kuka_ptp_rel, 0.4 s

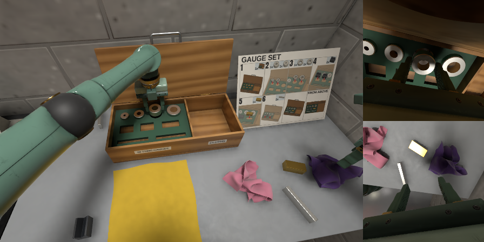R joints 52 91 -56 118 116 -98 26, 345 -446 195, 1 1 -100, 51 -86 0, 62. L joints 74 0 -60 32 88 -105 69, 612 105 109, -1 0 -100, 16 -99 0, 49. Torso joints 389. Base. Head 0 50. Camera 127 -1 601, 64 0 -77, 0 -100 0

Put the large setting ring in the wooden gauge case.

R: PTP_REL {A1 0.00, A2 -0.04, A3 0.00, A4 -0.05, A5 0.00, A6 -0.02, A7 -0.01}
L: PTP_REL {A1 -0.25, A2 -1.30, A3 -0.24, A4 -3.27, A5 -1.42, A6 2.75, A7 -2.63}
L: GRIP(39.3)
